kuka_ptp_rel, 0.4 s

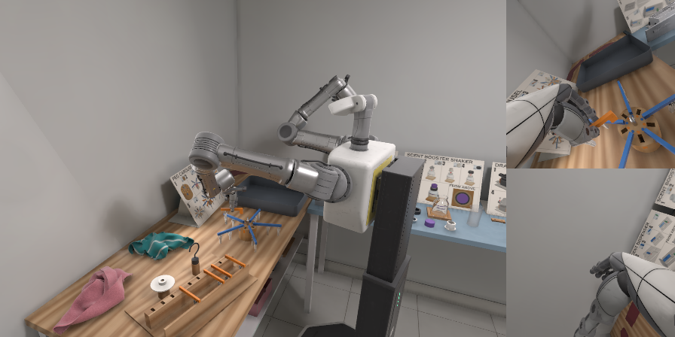R joints 90 10 47 131 -54 -98 65, 441 -543 653, 95 -30 8, -24 -88 -42, 104, tips 9 -10 133, 25 112 135, 7 113 135, -11 113 131. L joints 100 58 -129 105 -37 2 137, 589 113 157, 3 -5 -100, -55 83 -6, 4, tips 17 -40 134, 26 -60 136, 6 -59 135, -11 -46 60. Torso joints 775. Base. Camera -325 1139 893, 57 -74 -36, -79 -61 0

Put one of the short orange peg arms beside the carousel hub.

R: PTP_REL {A1 -0.02, A2 0.05, A3 0.07, A4 0.01, A5 0.07, A6 -0.01, A7 -0.03}
L: PTP_REL {A1 -5.83, A2 -2.01, A3 1.68, A4 -2.53, A5 -0.25, A6 -2.31, A7 -2.48}
L: GRIP(0.5)
